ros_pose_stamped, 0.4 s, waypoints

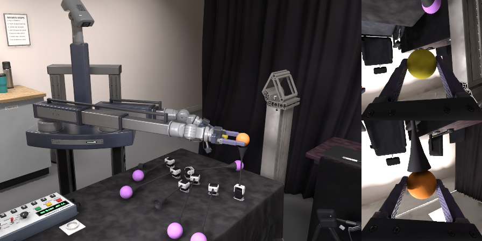R 501 831 296, 31 95 -5, -93 32 21, 58. L 218 794 213, 24 88 -40, -97 26 0, 58. Camera 1839 473 793, -96 6 -29, 5 100 1
right_pose: {position: {x: 0.5012, y: 0.8311, z: 0.2963}, orientation: {x: -0.362, y: 0.630, z: 0.460, w: 0.511}}
right_gripper: {position: 0.0581}
left_pose: {position: {x: 0.2178, y: 0.7945, z: 0.2130}, orientation: {x: -0.509, y: 0.665, z: 0.331, w: 0.434}}
left_gripper: {position: 0.0581}

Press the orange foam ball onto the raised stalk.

right_pose: {position: {x: 0.5017, y: 0.8315, z: 0.2846}, orientation: {x: -0.370, y: 0.644, z: 0.449, w: 0.497}}
right_gripper: {position: 0.0480}
left_pose: {position: {x: 0.2177, y: 0.7945, z: 0.2129}, orientation: {x: -0.509, y: 0.665, z: 0.331, w: 0.434}}
left_gripper: {position: 0.0480}
